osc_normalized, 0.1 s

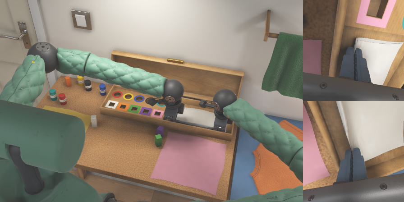R 749 -370 829, 24 0 -97, 97 -1 24, 2. L 749 -171 830, 25 0 -97, 97 0 25, 2. Base. Camera -289 -382 1882, 71 21 -67, 29 -96 0

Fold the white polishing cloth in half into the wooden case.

[0.000, 0.000, 0.000, 0.000, 0.000, 0.000, 0.71, 0.000, 0.000, 0.000, 0.000, 0.000, 0.000, 0.70, 0.000, 0.000, 0.000]
